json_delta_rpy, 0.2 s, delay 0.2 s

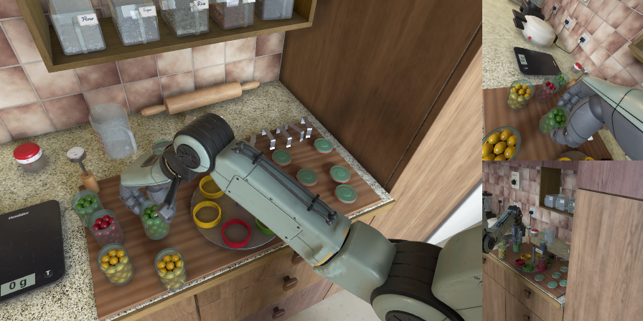R 584 284 108, 0 0 -100, 84 54 0, 47, tips 19 23 149, 31 89 150, 8 89 150, -14 49 71. Base. Camera 185 336 654, 58 -38 -73, -51 -86 4

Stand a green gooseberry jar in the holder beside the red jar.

{"arm": {"position": {"x": 8.7, "y": -44.4, "z": 10.7}, "rotation": {"roll": 0.2, "pitch": -0.2, "yaw": 3.1}, "grip": 0.28}}
